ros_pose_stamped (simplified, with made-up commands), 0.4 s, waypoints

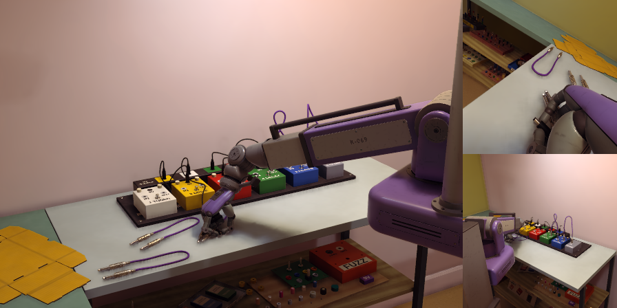R 583 197 -6, -20 6 -98, 36 93 -1, 0, tips 18 36 103, 19 60 103, 7 33 74, -8 28 67, -17 31 59. Base. Camera -451 1340 797, 61 -71 -34, -76 -65 -2
pose: {position: {x: 0.5833, y: 0.1970, z: -0.0056}, orientation: {x: -0.180, y: -0.978, z: -0.012, w: 0.103}}
gripper: {position: 0.0000}
thumb: {thumb_x: 0.0182, thumb_y: 0.0361, thumb_z: 0.1028}
index: {index_x: 0.0192, index_y: 0.0596, index_z: 0.1032}
middle: {middle_x: 0.0068, middle_y: 0.0325, middle_z: 0.0737}
ring: {ring_x: -0.0080, ring_y: 0.0284, ring_z: 0.0668}
little: {little_x: -0.0169, little_y: 0.0305, little_z: 0.0586}
base: {forward: 0.0000, left: 0.0000, turn_left: 0.000}

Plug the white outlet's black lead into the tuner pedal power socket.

pose: {position: {x: 0.5817, y: 0.1952, z: 0.0075}, orientation: {x: -0.183, y: -0.978, z: -0.008, w: 0.102}}
thumb: {thumb_x: 0.0183, thumb_y: 0.0463, thumb_z: 0.0978}
index: {index_x: 0.0204, index_y: 0.0497, index_z: 0.0982}
middle: {middle_x: 0.0068, middle_y: 0.0325, middle_z: 0.0746}
ring: {ring_x: -0.0079, ring_y: 0.0295, ring_z: 0.0657}
little: {little_x: -0.0165, little_y: 0.0305, little_z: 0.0600}
base: {forward: -0.0004, left: -0.0008, turn_left: 0.000}
